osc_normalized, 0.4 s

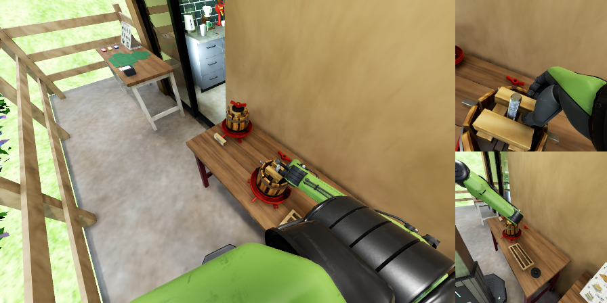R 370 -459 219, 30 5 -95, 29 -96 4, 37, tips 15 20 124, 23 73 125, 7 73 125, -10 41 63. Base. Head -23 53. Camera 119 -30 901, 56 -24 -80, -39 -92 0

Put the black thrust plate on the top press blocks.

[0.004, 0.000, 0.036, -0.003, -0.007, 0.000, 0.23, 0.000, 0.000, 0.000, 0.000, 0.000, 0.000, 0.000, 0.000, 0.000, 0.001, 0.000, 0.006, 0.000, 0.000, 0.000, 0.000, 0.000]
